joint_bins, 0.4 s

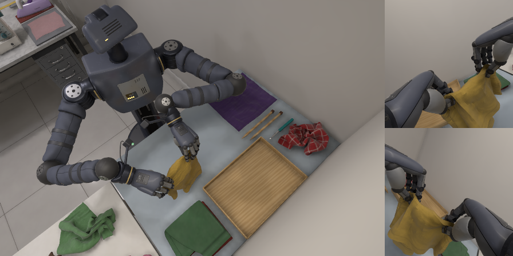R joints 74 42 -57 106 75 -54 21, 580 -52 1022, 18 40 -90, 70 59 40, 4, tips 16 36 125, 22 55 127, 5 56 127, -13 47 122, -28 49 109. L joints 89 29 -75 126 35 -105 95, 528 55 1023, 42 -10 -90, -89 -21 -40, 1, tips 15 -37 125, 22 -52 126, 3 -53 126, -13 -47 122, -27 -49 109. Torso joints 587. Base. Camera 844 -22 1835, -45 17 -88, 47 88 -8

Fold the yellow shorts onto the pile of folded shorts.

128 128 128 128 128 128 128 0 128 128 128 128 128 128 128 128 128 128 128 128 128 128 128 128 128 128 128 128 128 128 0 128 128 128 128 128 128 128 128 128 128 128 128 128 128 128 128 128 128 128
